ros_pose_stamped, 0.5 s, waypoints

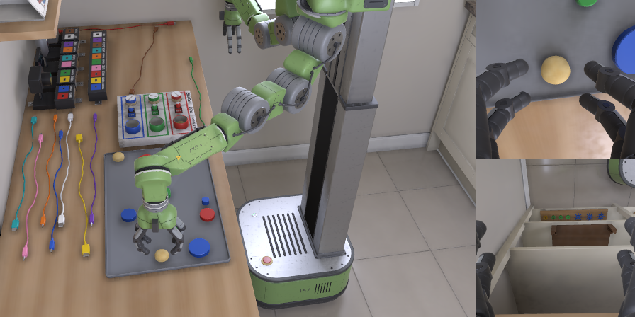R 188 -542 -4, 0 0 -100, 0 100 0, 126, tips 18 -74 147, 18 74 147, -18 74 147, -18 -74 147. L 556 553 52, -1 0 -100, -99 17 1, 52, tips 18 34 146, 18 -34 147, -18 -34 146, -18 34 146. Base. Camera 551 1483 1157, -15 -74 -66, -98 17 3
right_pose: {position: {x: 0.1876, y: -0.5416, z: -0.0036}, orientation: {x: 0.000, y: -1.000, z: 0.000, w: 0.001}}
right_gripper: {position: 0.1261}
right_thumb: {thumb_x: 0.0184, thumb_y: -0.0738, thumb_z: 0.1467}
right_index: {index_x: 0.0184, index_y: 0.0737, index_z: 0.1467}
right_middle: {middle_x: -0.0184, middle_y: 0.0737, middle_z: 0.1467}
right_ring: {ring_x: -0.0184, ring_y: -0.0737, ring_z: 0.1467}
left_pose: {position: {x: 0.5561, y: 0.5526, z: 0.0524}, orientation: {x: 0.646, y: -0.764, z: -0.003, w: 0.003}}
left_gripper: {position: 0.0519}
left_thumb: {thumb_x: 0.0184, thumb_y: 0.0342, thumb_z: 0.1464}
left_index: {index_x: 0.0184, index_y: -0.0337, index_z: 0.1465}
left_middle: {middle_x: -0.0184, middle_y: -0.0339, middle_z: 0.1464}
left_ring: {ring_x: -0.0184, ring_y: 0.0336, ring_z: 0.1462}
base: {forward: 0.0000, left: 0.0000, turn_left: 0.000}

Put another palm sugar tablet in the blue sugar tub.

left_pose: {position: {x: 0.5567, y: 0.5532, z: 0.0261}, orientation: {x: 0.646, y: -0.764, z: 0.000, w: 0.000}}
left_gripper: {position: 0.0426}
left_thumb: {thumb_x: 0.0184, thumb_y: 0.0291, thumb_z: 0.1464}
left_index: {index_x: 0.0184, index_y: -0.0287, index_z: 0.1465}
left_middle: {middle_x: -0.0184, middle_y: -0.0289, middle_z: 0.1464}
left_ring: {ring_x: -0.0184, ring_y: 0.0286, ring_z: 0.1462}
